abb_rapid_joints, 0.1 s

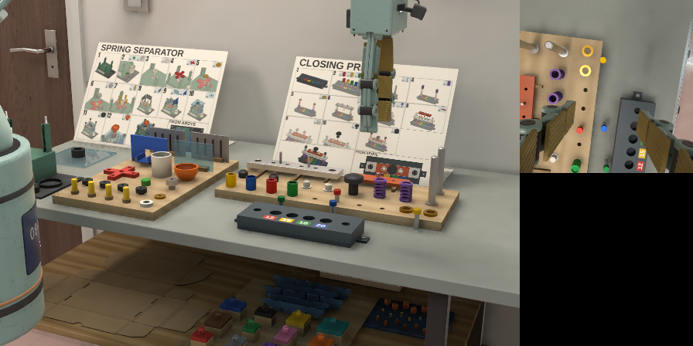R joints -4 36 101 -1 42 36, 803 44 233, 2 -1 -100, -53 -85 0, 88. Torso joints 152. Base. Camera 387 -1381 579, 12 94 -30, 99 -13 0
MoveAbsJ [-3.5,35.5,101.3,-1.0,42.3,36.0], vmax, fine, tool0;
g_MoveTo 88.3;
Set_torso [152.2];
Set_base [0.0,0.0,0.0];

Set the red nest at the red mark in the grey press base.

MoveAbsJ [-6.2,34.4,106.1,0.1,39.4,37.6], vmax, fine, tool0;
g_MoveTo 55.6;
Set_base [0.0,-0.1,0.0];
